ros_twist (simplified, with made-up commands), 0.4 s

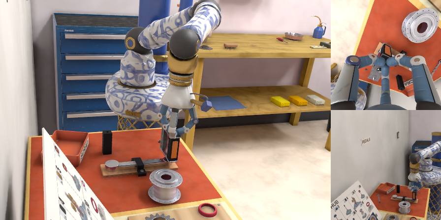R 538 245 116, 1 0 -100, 50 -87 0, 4, tips 0 -10 131, 8 6 131, -9 4 131. Base. Camera 1398 366 555, -91 -16 -39, -21 97 9

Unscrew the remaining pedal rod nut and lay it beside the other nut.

twist: {linear: {x: 0.000, y: -0.001, z: 0.000}, angular: {x: -0.01, y: 0.00, z: 1.97}}
gripper: {position: 0.000}
thumb: {thumb_x: 0.000, thumb_y: 0.000, thumb_z: 0.000}
index: {index_x: 0.000, index_y: 0.000, index_z: 0.000}
middle: {middle_x: 0.000, middle_y: 0.000, middle_z: 0.000}
cmd_vel: {linear: {x: 0.000, y: 0.000}, angular: {z: 0.000}}
